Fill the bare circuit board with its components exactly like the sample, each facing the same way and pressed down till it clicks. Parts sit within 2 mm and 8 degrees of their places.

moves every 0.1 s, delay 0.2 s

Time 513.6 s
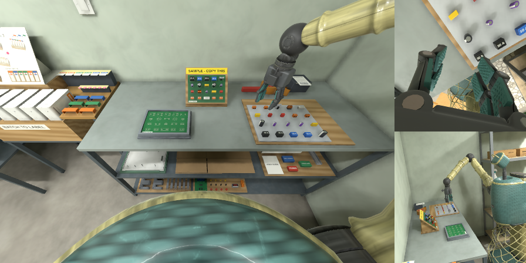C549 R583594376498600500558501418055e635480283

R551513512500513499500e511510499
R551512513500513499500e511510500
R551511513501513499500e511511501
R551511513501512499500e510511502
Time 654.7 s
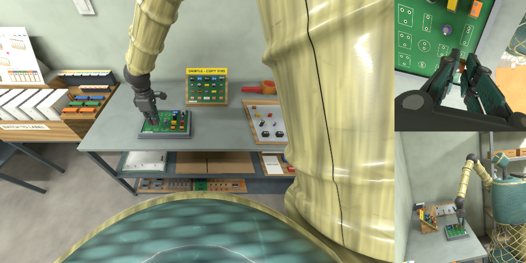C549 R449615368500600500500500400013e514474313

R501514500e504509514
R500513500e502508511
R499511499
R499508499
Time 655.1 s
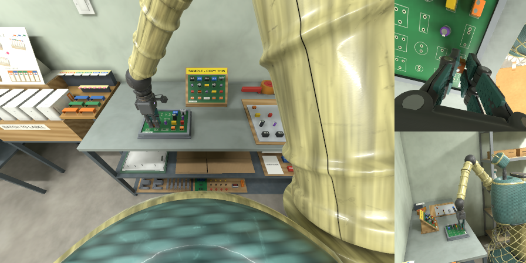C549 R449620368500600500500500400013e515478318

R500506500
R501505500
R500503500
hold
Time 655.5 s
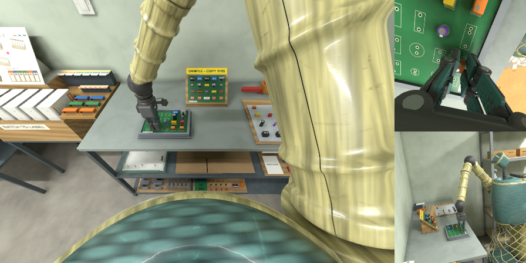C549 R449624368500600500500500400013e514479319

hold
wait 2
R500504500
R500508500
R500511500
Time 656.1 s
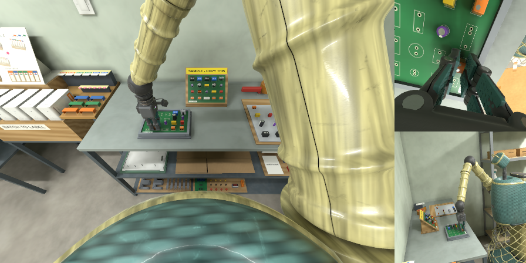C549 R449624368500600500500500400013e514479319

R501513500
R500513500
R500511500
R500507500
